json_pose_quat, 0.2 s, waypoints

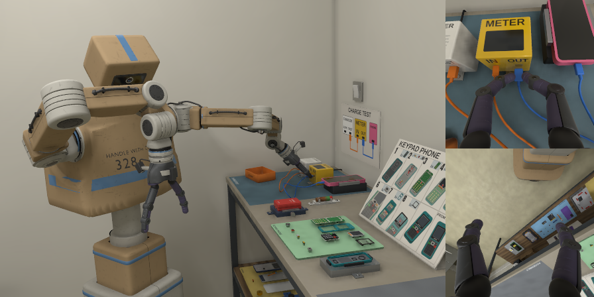R 369 -178 187, 0 0 -100, 0 100 0, 126, tips 0 -74 146, 0 74 147. L 306 780 48, 43 52 -74, 74 -67 -3, 10, tips 0 11 146, 0 -15 147. Base. Camera 1127 -938 581, -59 78 -21, 81 59 -5
{"right": {"position": [0.369, -0.178, 0.187], "rotation": [0.001, 0.000, -1.000, 0.000], "gripper": 0.126, "thumb": [0.000, -0.074, 0.146], "index": [0.000, 0.074, 0.147]}, "left": {"position": [0.306, 0.780, 0.048], "rotation": [0.160, -0.854, -0.374, -0.324], "gripper": 0.010, "thumb": [0.000, 0.011, 0.146], "index": [0.000, -0.015, 0.147]}, "base": [0.000, 0.000, 0.000]}

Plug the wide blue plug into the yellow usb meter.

{"right": {"position": [0.369, -0.177, 0.187], "rotation": [0.000, 0.000, -1.000, 0.000]}, "left": {"position": [0.308, 0.781, 0.048], "gripper": 0.000, "thumb": [0.000, -0.010, 0.135], "index": [0.000, 0.017, 0.130]}, "base": [0.001, -0.001, 0.000]}
